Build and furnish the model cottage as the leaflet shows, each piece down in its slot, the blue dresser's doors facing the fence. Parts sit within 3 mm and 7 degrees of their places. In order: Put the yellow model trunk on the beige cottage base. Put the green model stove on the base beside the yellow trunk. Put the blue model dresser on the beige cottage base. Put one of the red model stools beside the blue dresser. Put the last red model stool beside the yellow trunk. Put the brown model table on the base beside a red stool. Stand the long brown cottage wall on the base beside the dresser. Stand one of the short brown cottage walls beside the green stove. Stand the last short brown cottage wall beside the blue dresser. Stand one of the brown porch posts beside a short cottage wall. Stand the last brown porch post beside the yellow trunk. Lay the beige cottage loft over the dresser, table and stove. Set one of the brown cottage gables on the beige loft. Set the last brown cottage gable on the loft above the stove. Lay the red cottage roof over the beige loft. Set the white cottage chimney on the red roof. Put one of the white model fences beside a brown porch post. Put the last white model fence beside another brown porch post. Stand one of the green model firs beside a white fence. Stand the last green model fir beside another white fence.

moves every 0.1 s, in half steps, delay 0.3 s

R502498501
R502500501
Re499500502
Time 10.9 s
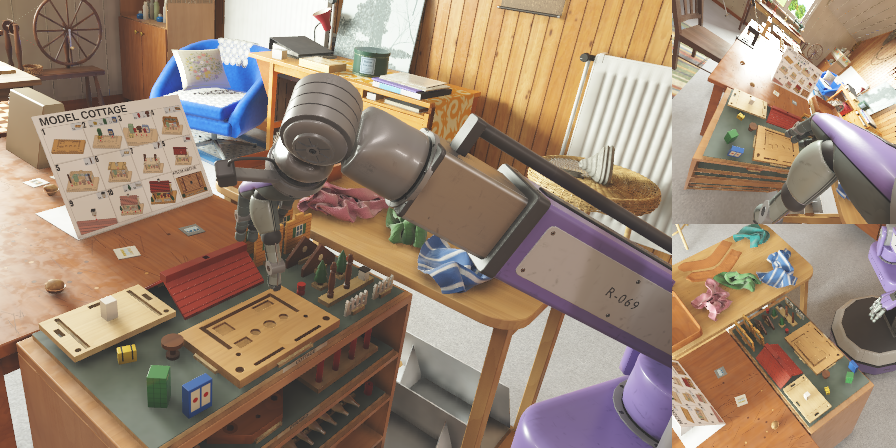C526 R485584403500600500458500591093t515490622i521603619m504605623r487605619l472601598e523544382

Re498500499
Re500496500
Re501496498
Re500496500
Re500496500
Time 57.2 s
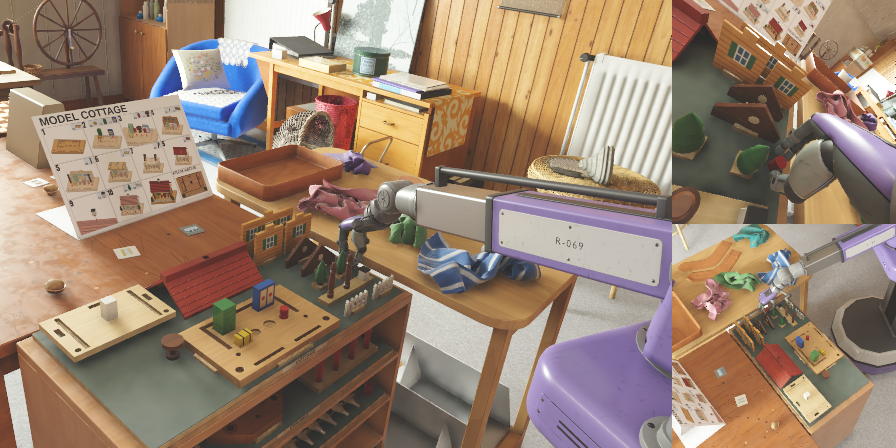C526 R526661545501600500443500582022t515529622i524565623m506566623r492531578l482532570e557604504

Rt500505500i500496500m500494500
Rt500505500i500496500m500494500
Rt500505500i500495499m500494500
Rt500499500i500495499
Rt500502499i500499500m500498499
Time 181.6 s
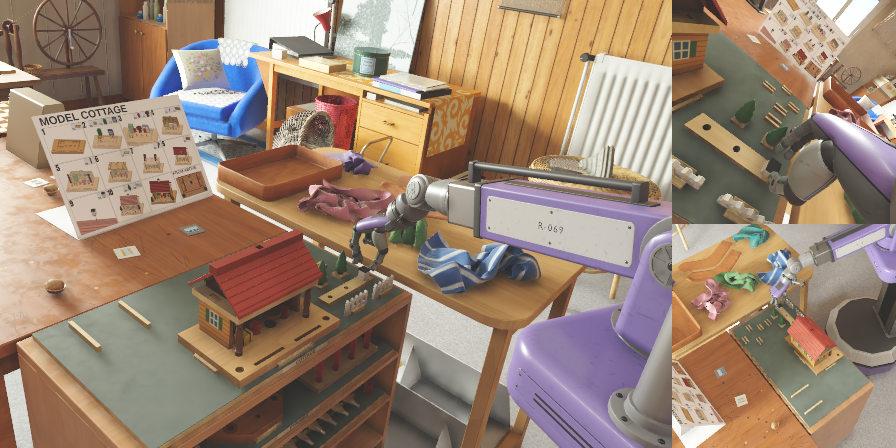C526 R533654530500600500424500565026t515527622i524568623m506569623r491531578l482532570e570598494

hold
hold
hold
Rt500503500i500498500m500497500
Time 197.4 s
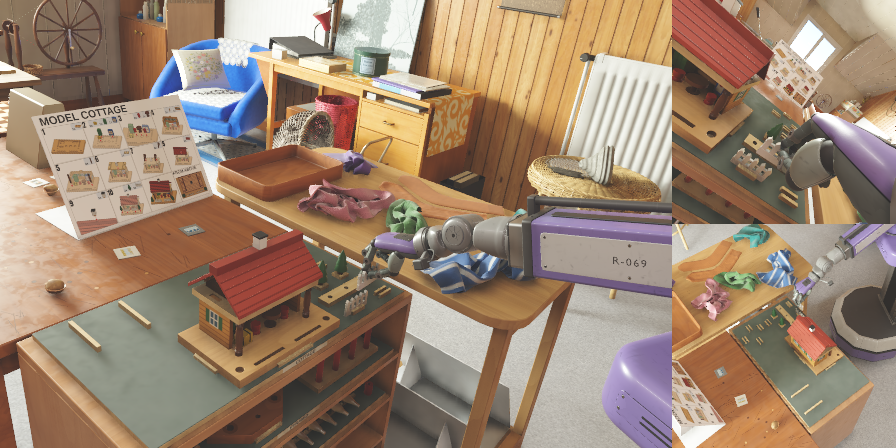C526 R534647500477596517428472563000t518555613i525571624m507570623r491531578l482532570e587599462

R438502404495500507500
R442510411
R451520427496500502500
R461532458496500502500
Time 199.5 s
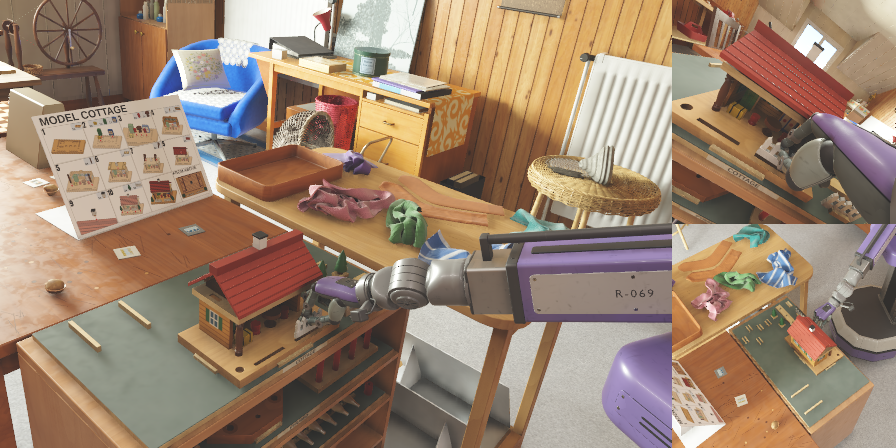C526 R507656470472595513430471565000t518555613i525571624m507570623r491531578l482532570e564608439

R503508499
R503510499
R502512501
hold
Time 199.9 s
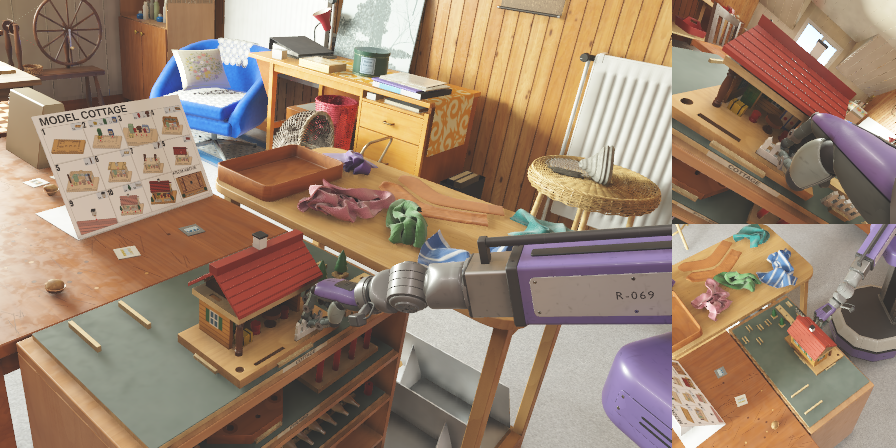C526 R507658470474595515430471565000t518555613i525571624m507570623r491531578l482532570e564609438

hold
Rt498497503
Rt498495505
Rt497493507
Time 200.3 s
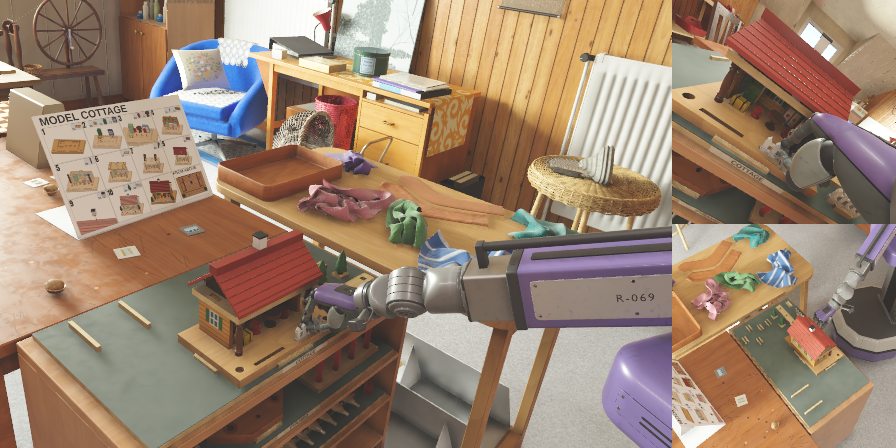C526 R507660470474595515430471565000t518555613i525571624m507570623r491531578l482532570e564611438

hold
Rt499500502
R503500499t501504497
Rt502507494
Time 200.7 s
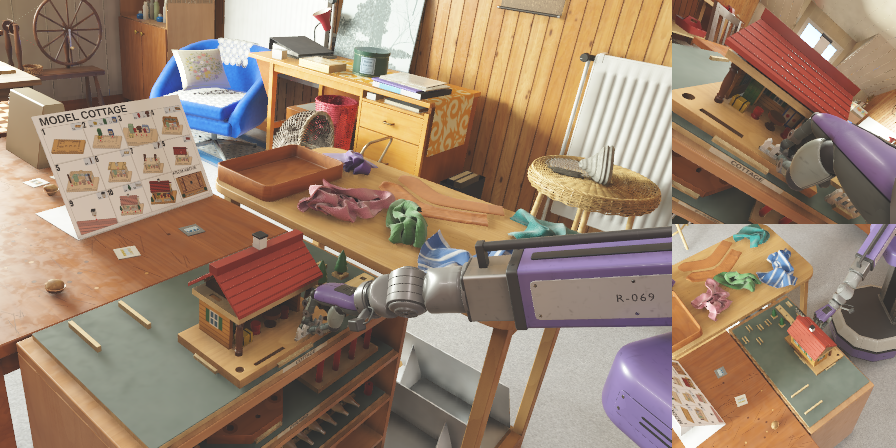C526 R507660470474595515430471565004t516549618i524568624m507569623r491531578l482532570e564611438

Rt502506494
R500498500498500496500t501504496
R499498502496500495500t501502498i500497500
R499498502496500495500
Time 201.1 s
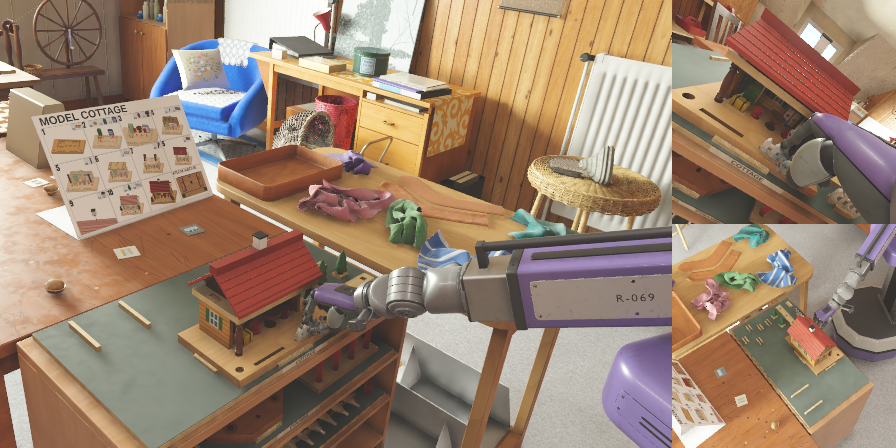C526 R507660470474595515430471565002t516551618i524568624m507569623r491531578l482532570e564611438

R500498500496500495500t500502499
R500498500496498495500t500502499
R500498500496498495500
hold
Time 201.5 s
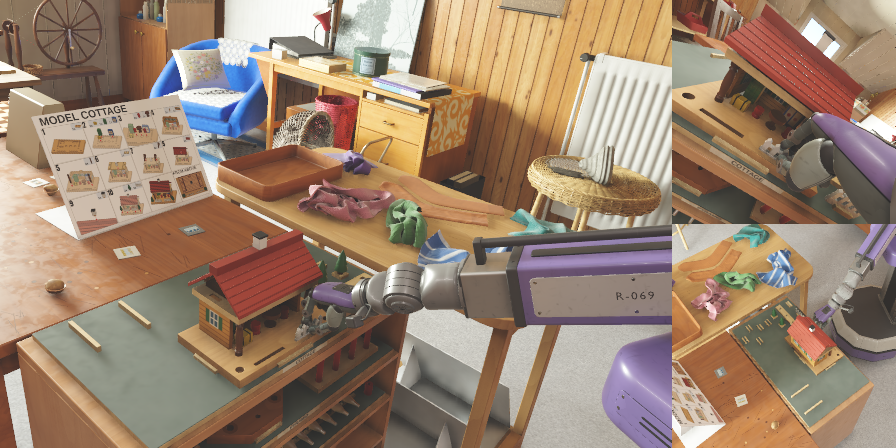C526 R507660471477596513429474565002t517550617i525568624m507569623r491531578l482532570e562610439

hold
R502498501
hold
hold
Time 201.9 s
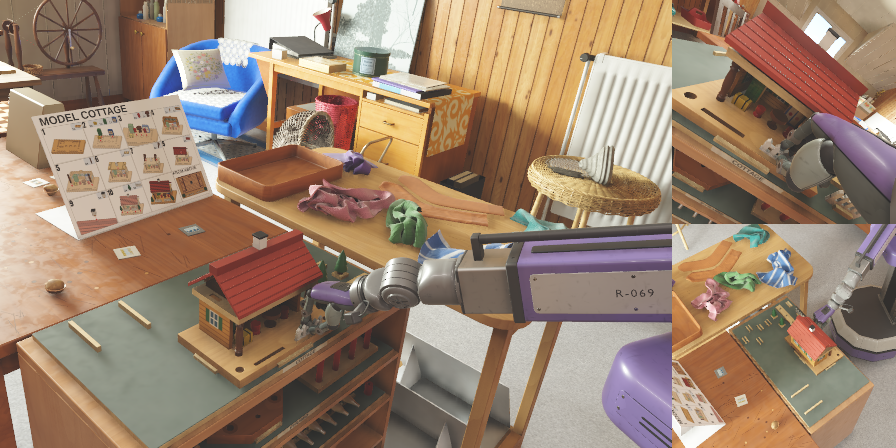C526 R507660470479597511428477565003t516550617i524567624m507568623r491531578l482532570e561608440

hold
hold
R502500501
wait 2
Rt500502499
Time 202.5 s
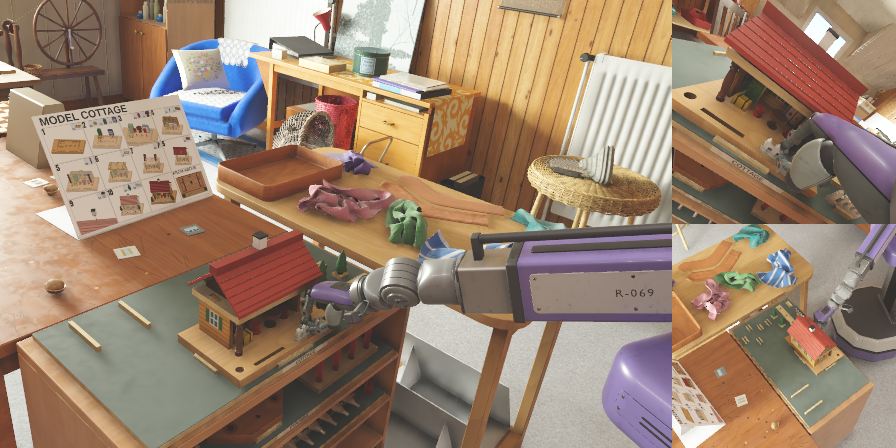C526 R507659470479597511428477565003t516550617i524567624m507568623r491531578l482532570e561608440

Rt500501500i500499500
Rt500499500i500501500m500501500
hold
Rt500499500i500501500m500502500
R502498501t500499500i500502500m500502500
Rt500497500i500504500m500504500
Rt499487503i500505500m500506500
Rt499479504i499506499m500508500
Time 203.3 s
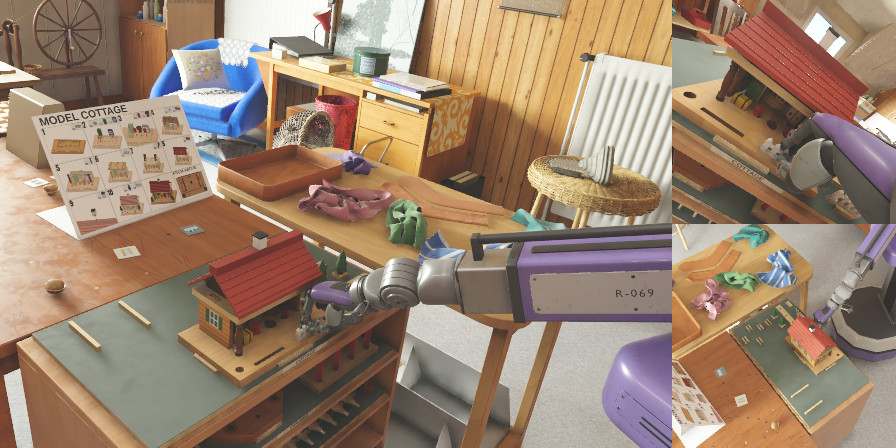C526 R507660471479597511428477565005t516549617i525569624m507570623r491531578l482532570e561608440

Rt499479504i499503499m500505500
Rt500485502i499500499m500502500
Rt500492501m500499500
Rt500496501m500498500
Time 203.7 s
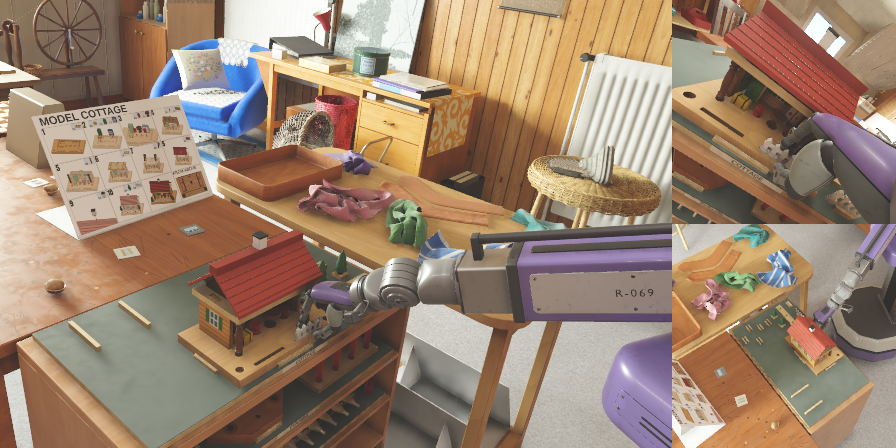C526 R507660471479597511428477565026t515534620i524574624m507577623r491531578l482532570e561608440

R499498502m500497500
R499494502m500497500
R503476499t500499500m500497500
R510456492
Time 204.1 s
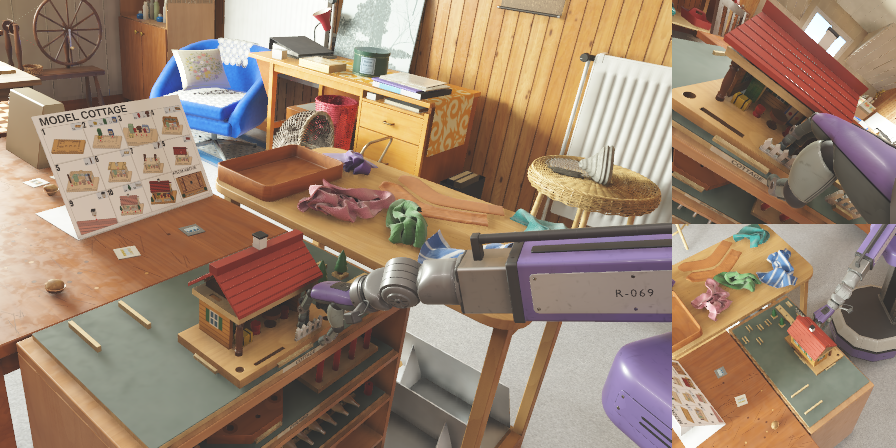C526 R507660471479597511428477565037t515523622i524574623m507577623r491531578l482532570e561608440

R525442478
R537434472
R538418495
R534406528
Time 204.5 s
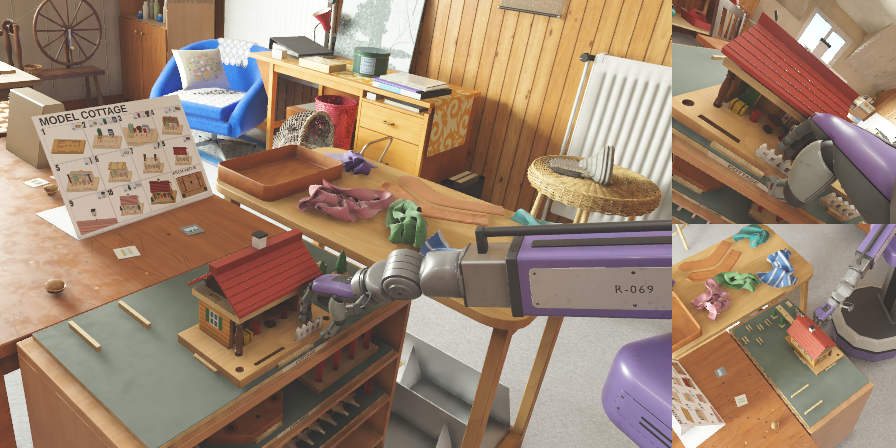C526 R507654470479597511428477565036t515522622i523574623m507573623r491531578l482532570e562605440

R538422568504500501500
R548454592507500500500
R555486606510498500500
R555510606510498500500
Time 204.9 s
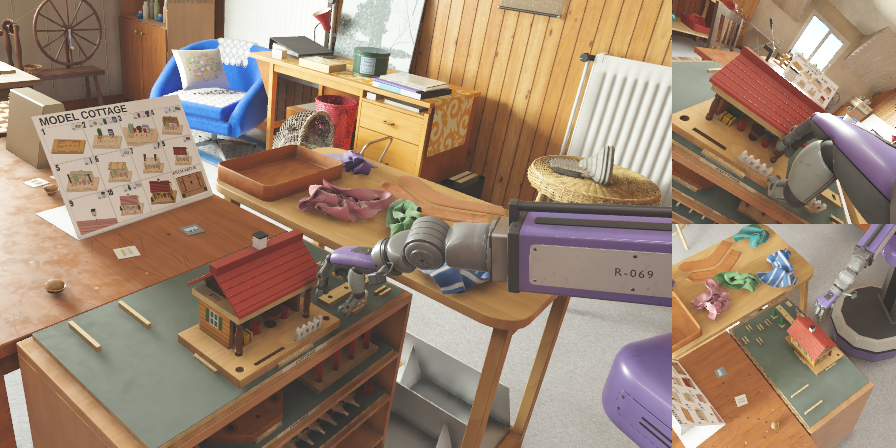C526 R514638471479597511428477565036t515522622i523574623m507573623r491531578l482532570e569592438

R550534593
R540552576504500501500
R526562550
R517562529
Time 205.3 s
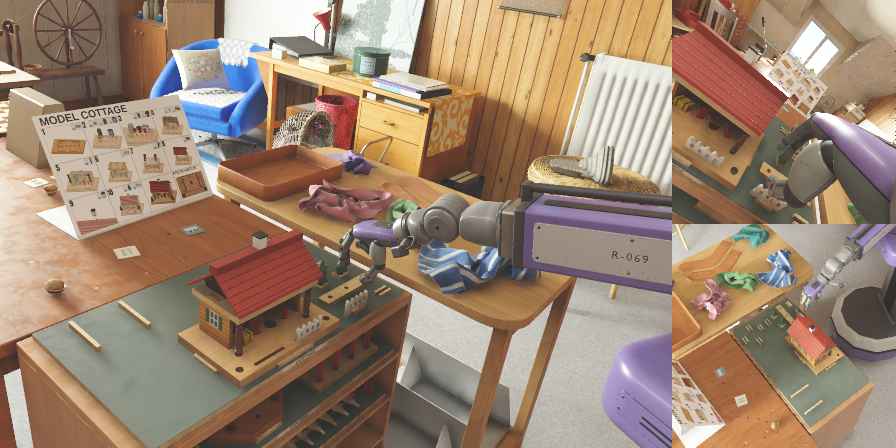C526 R525636491479596516427474563036t515522622i523574623m507573623r491531578l482532570e577589452

R509554511
R505542503
R503524499
hold
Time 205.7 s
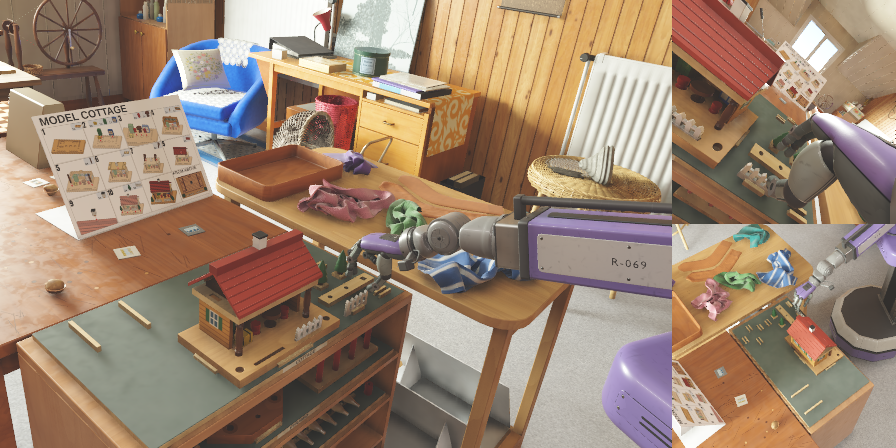C526 R529648500479596517427473562036t515522622i523574623m507573623r491531578l482532570e581599461

hold
hold
hold
hold
hold
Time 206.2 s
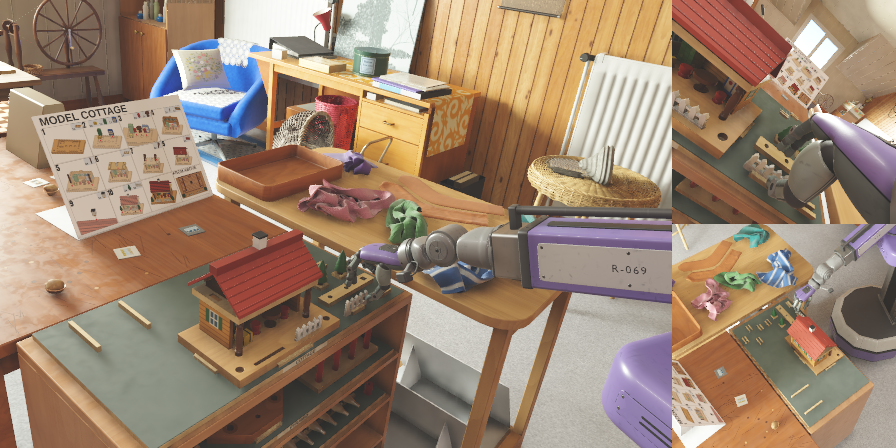C526 R529653501479596518427473563036t515522622i523574623m507573623r491531578l482532570e581604461

R503502499t500503500i500497500m500496500
R504508498503502499500t500505500i500495500m500494500
R504518498
R501526498t500502500m500499500
R502530501t501509497i500495499m499495498r500500498l501500499
R503528499t500501500i500499500m500499500r500500499l500501500
R508522496t500503499i500499500m500497499
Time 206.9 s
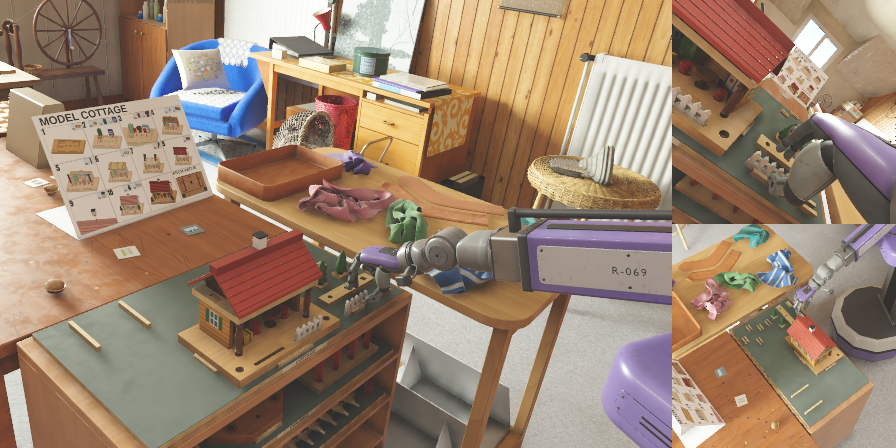C526 R530655500479596519427472563028t515526622i523570623m507568623r491531578l482532570e581606461

R509512494t501510497i499495499m500494498r500499497l501500498
R508504496t499499500i500501500m500501500r500500501l501500501
R504500498t499497501i500501500m500503501r500500501
hold
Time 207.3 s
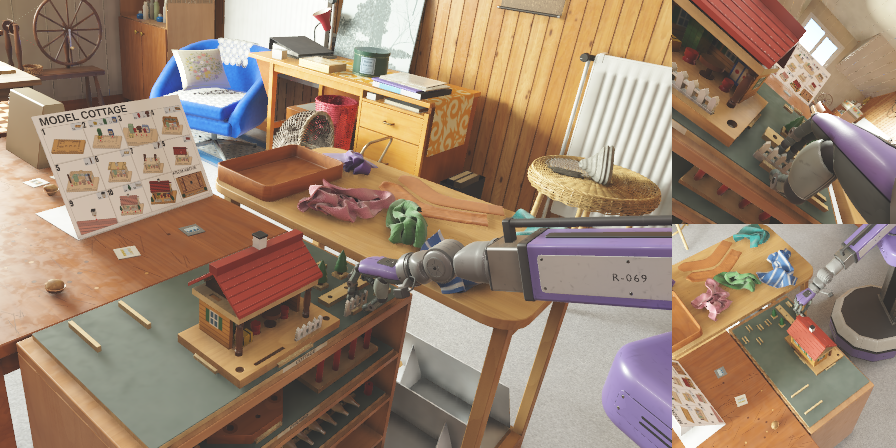C526 R530661500479596519427472563022t516529621i524567623m506566622r491531578l482532570e581610461

Rm500502501
R503498499
hold
hold
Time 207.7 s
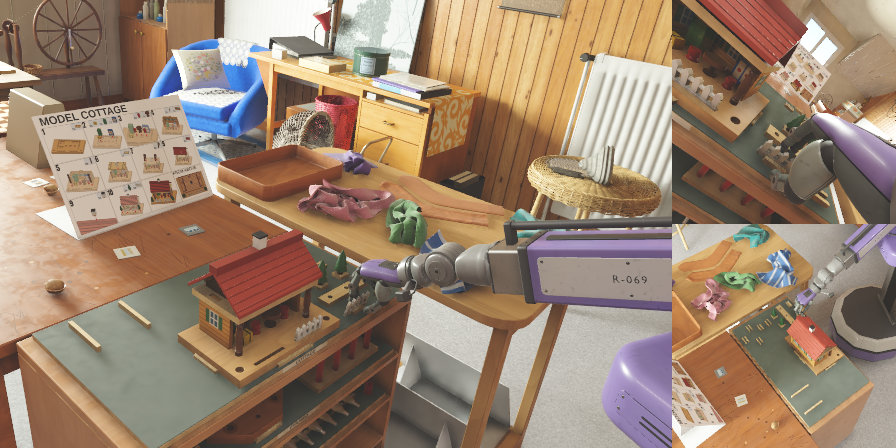C526 R530661499479596519427472563022t515529621i523567623m506567623r492531578l482532570e581611460

R503498499
hold
hold
hold
Rt502515499
Rt504524495
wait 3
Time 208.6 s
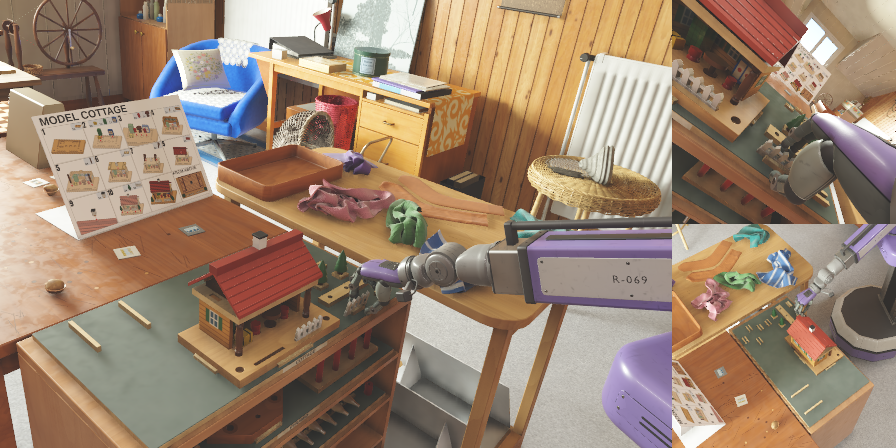C526 R531661499479596519427472563022t515531622i523567623m506567623r492531579l482532570e581611460

Rt501506496
Rt501508494
Rt501509493m500499499
Rt500508494i500498500
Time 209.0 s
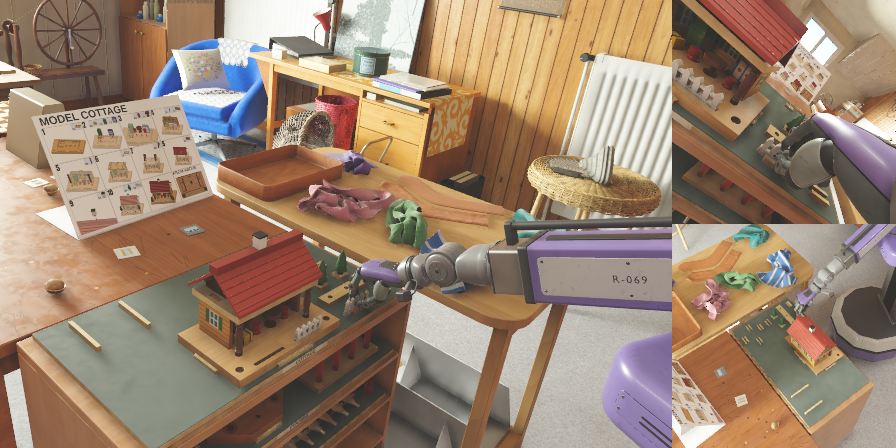C526 R531661499480596519427472563003t518550618i523568623m506568623r492531579l482532570e581611460

Rt500507496
Rt499505498m500498500
hold
hold
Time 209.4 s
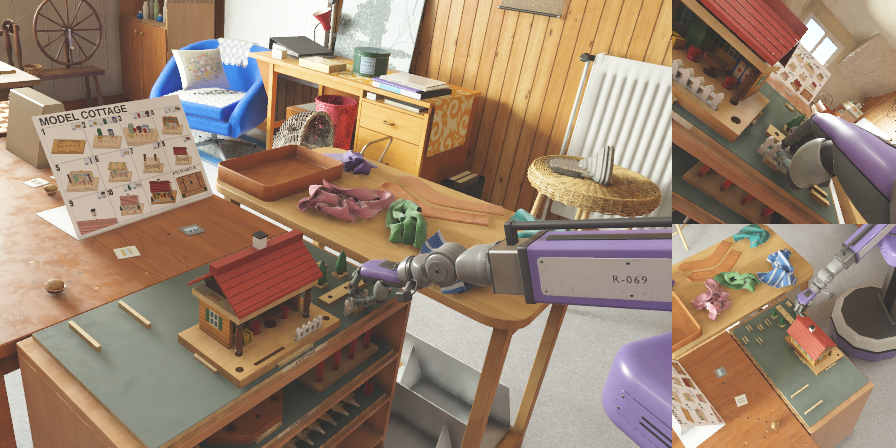C526 R531661499480596519427472563001t519554614i524570623m507569623r492531579l482532570e581611460

R503478499
R503454499
R501424498
R497408493
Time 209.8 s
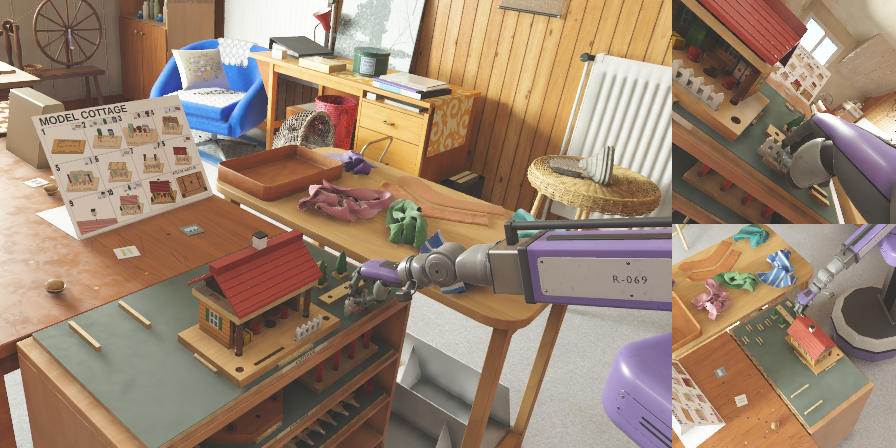C526 R531661499479596519427472563001t518554615i524570623m507570624r492531579l482532570e581611460

R482398473499500502500
R466406447
R447434422498500503500
R437466405497500505500
